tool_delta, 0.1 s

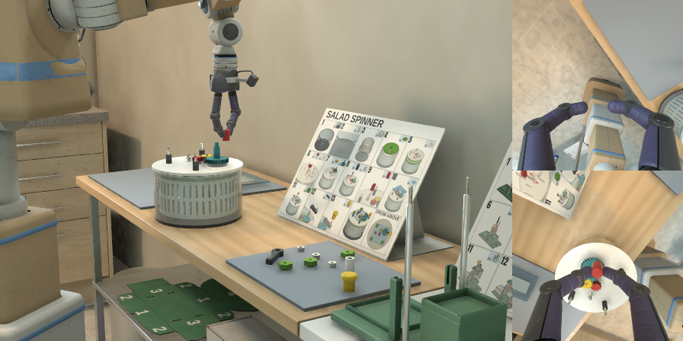R -76 274 1775, -1 100 -1, -52 -2 -85, 13, tips 0 -16 146, 0 14 147. L -516 249 2058, -2 100 -1, 99 2 -12, 26, tips 0 22 130, 0 -21 130. Base. Camera 500, 0 21 98, 100 1 0

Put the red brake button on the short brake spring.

R437492499499499483487t500507497i500490496 L500500500500500500501t500501499i500500500 B500500500
